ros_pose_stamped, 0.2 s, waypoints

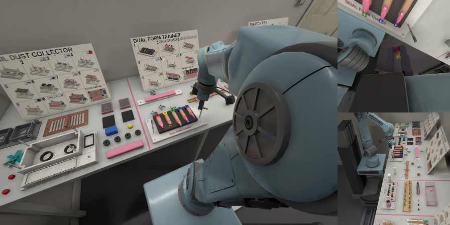R 293 -106 138, 0 -1 -100, 67 -75 0, 13. Base. Camera 12 154 502, 61 -25 -75, -38 -92 0
pose: {position: {x: 0.2935, y: -0.1056, z: 0.1377}, orientation: {x: 0.934, y: 0.356, z: -0.002, w: 0.002}}
gripper: {position: 0.0125}
base: {forward: 0.0000, left: 0.0000, turn_left: 0.000}

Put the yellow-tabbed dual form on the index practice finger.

pose: {position: {x: 0.3180, y: -0.0158, z: 0.1264}, orientation: {x: 0.994, y: 0.108, z: -0.001, w: 0.001}}
gripper: {position: 0.0100}
base: {forward: 0.0000, left: -0.0002, turn_left: 0.000}
